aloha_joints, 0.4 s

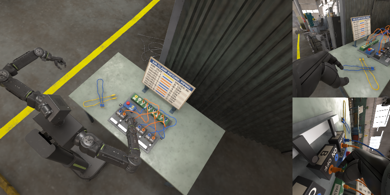R joints 66 75 -107 114 4 -7 10, 466 -266 73, 65 -11 -75, 16 99 0, 2, tips 13 29 104, 13 49 105, 5 37 57, -8 34 51, -17 33 46. L joints 58 108 -64 104 144 -59 -21, 373 419 316, -15 -55 -82, -97 26 0, 14, tips 12 -20 104, 13 -58 105, 5 -36 62, -8 -34 55, -18 -33 50. Torso joints 847. Base. Camera 52 -545 1652, 38 19 -90, 63 -77 10
[1.021, 1.882, -1.118, 1.814, 2.509, -1.033, -0.367, 0.17, 0.012, -0.020, 0.104, 0.013, -0.058, 0.105, 0.005, -0.036, 0.062, -0.008, -0.034, 0.055, -0.018, -0.033, 0.050, 1.154, 1.313, -1.874, 1.983, 0.065, -0.125, 0.171, 0.03, 0.013, 0.029, 0.104, 0.013, 0.049, 0.105, 0.005, 0.037, 0.057, -0.008, 0.034, 0.051, -0.017, 0.033, 0.046, 0.847, 0.000, 0.000, 0.000]

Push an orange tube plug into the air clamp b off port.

[1.021, 1.882, -1.118, 1.813, 2.508, -1.033, -0.366, 0.18, 0.012, -0.020, 0.104, 0.013, -0.058, 0.105, 0.005, -0.036, 0.062, -0.008, -0.034, 0.055, -0.018, -0.033, 0.050, 1.120, 1.311, -1.845, 1.977, 0.045, -0.123, 0.182, 0.00, 0.016, 0.056, 0.090, 0.019, 0.023, 0.091, 0.005, 0.037, 0.053, -0.008, 0.034, 0.049, -0.018, 0.034, 0.043, 0.847, 0.000, 0.000, 0.000]
